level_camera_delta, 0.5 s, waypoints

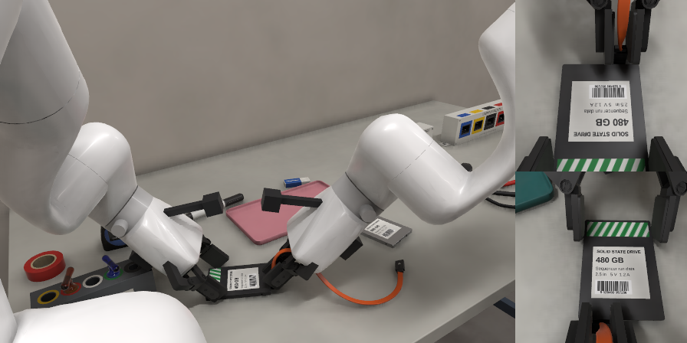R 13 392 488, -70 72 -3, -5 0 100, 13. L -91 402 500, 68 73 2, 4 0 -100, 69. Camera 427, -2 42 91, 100 5 0

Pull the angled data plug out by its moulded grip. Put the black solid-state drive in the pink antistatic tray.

R521503502500501498487 L493500501500499501491
